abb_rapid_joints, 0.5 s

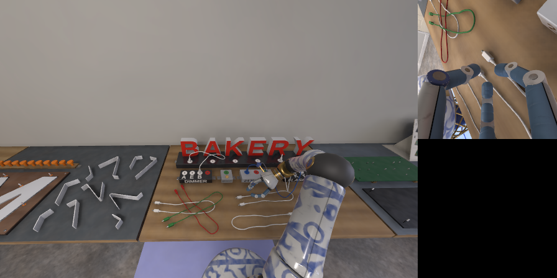R joints 40 48 12 90 29 77 38, 474 -86 57, -10 75 -66, 8 -65 -75, 24, tips 0 -20 146, 18 10 147, -18 10 147. Torso joints 521. Base. Camera 28 149 714, 82 -2 -58, -2 -100 0
MoveAbsJ [40.4,47.7,12.3,90.4,28.7,77.3,37.9], vmax, fine, tool0;
g_MoveTo 24.4;
Set_thumb [0.0,-20.2,146.4];
Set_index [17.6,10.1,146.6];
Set_middle [-17.6,10.0,146.6];
Set_torso [521.1];
Set_base [0.0,0.0,0.0];

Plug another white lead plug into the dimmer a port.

MoveAbsJ [37.6,48.4,13.7,96.8,30.9,69.1,36.2], vmax, fine, tool0;
g_MoveTo 24.6;
Set_thumb [0.0,-19.7,145.9];
Set_index [18.0,10.5,146.4];
Set_middle [-17.2,9.8,146.6];
Set_base [-0.1,0.1,0.0];
